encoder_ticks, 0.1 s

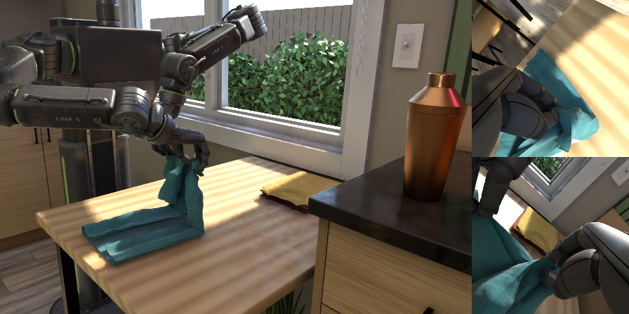R joints 72 47 -81 99 114 -43 -48, 504 -61 163, 4 30 -95, 14 94 30, 0, tips 16 41 100, 18 51 106, 4 47 105, -11 42 102, -23 42 92. L joints 110 13 -114 109 107 -49 -11, 380 -43 172, 4 34 -94, 13 93 34, 0, tips 16 -42 101, 20 -49 106, 6 -46 105, -11 -40 102, -23 -41 92. Torso joints 702. Base. Camera 1119 -574 421, -66 69 -28, 72 69 2
2865,2585,1122,3178,3346,1561,1504,0,16,41,100,18,51,106,4,47,105,-11,42,102,-23,42,92,3297,2200,747,3290,3262,1488,1928,0,16,-42,101,20,-49,106,6,-46,105,-11,-40,102,-23,-41,92,702,0,0,2048

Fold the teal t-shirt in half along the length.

2875,2566,1109,3165,3356,1562,1496,0,18,65,85,16,26,94,4,37,100,-10,42,102,-23,42,92,3301,2215,742,3301,3260,1489,1934,0,18,-68,84,16,-25,95,4,-34,99,-10,-40,102,-23,-42,92,702,0,0,2039
